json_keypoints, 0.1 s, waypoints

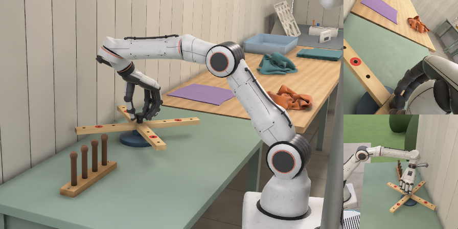R 588 -328 904, 0 1 -100, -69 -72 -1, 30, tips 22 39 176, 31 92 179, 6 89 178, -18 84 172, -39 87 155. Camera 226 1677 1548, 11 -95 -30, -99 -13 4
{"arm": {"points": [588.4, -329.1, 1023.6, 605.8, -310.0, 903.7, 571.1, -346.4, 903.4], "thumb": [22.4, 39.0, 176.5], "index": [30.9, 91.8, 179.0], "middle": [5.8, 89.4, 178.0], "ring": [-17.8, 83.6, 172.3], "little": [-38.9, 86.9, 154.8]}}

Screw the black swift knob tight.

{"arm": {"points": [588.1, -328.5, 1025.1, 601.3, -300.2, 905.4, 576.3, -354.7, 904.8], "thumb": [21.4, 35.0, 176.5], "index": [29.9, 97.8, 178.0], "middle": [5.8, 95.4, 178.0], "ring": [-17.8, 94.6, 172.3], "little": [-38.9, 97.9, 154.8]}}
